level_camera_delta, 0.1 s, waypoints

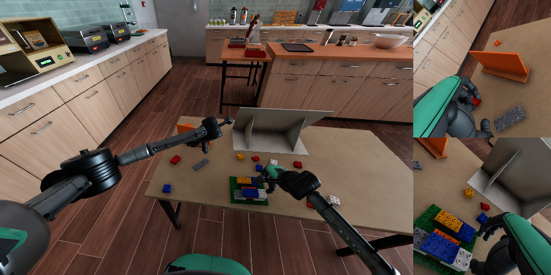R 241 546 283, -1 100 -1, 11 1 99, 42, tips 15 18 124, 24 75 125, 7 76 125, -10 41 65, -22 40 58. L -37 496 439, 1 100 -1, 62 -1 -78, 24, tips 16 -20 106, 16 -74 108, 6 -44 74, -10 -40 66, -21 -39 59. Base. Head 7 40. Camera 1351, -1 70 72, 100 1 0

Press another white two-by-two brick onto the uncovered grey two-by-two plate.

R528489542500510500501t500500500i500500500m500500500r500499501l501500501 L501501501500500500501t500500500i500500500m500500500r500500499l500500500 B500500500 E496497
